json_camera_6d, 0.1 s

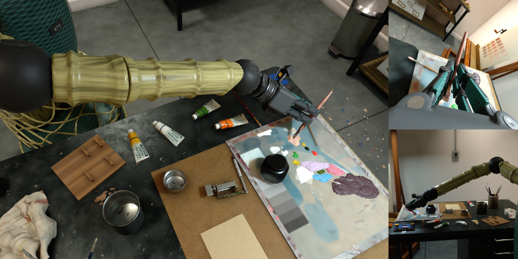R 318 -44 805, 85 38 37, 14 51 -85, 10. Base. Camera 1430, 1 -56 -83
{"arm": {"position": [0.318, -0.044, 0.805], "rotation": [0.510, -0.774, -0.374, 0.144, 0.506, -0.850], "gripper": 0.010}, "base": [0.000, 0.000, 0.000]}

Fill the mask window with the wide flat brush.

{"arm": {"position": [0.311, -0.078, 0.810], "rotation": [0.483, -0.802, -0.353, 0.205, 0.495, -0.844], "gripper": 0.000}, "base": [0.000, 0.000, 0.000]}
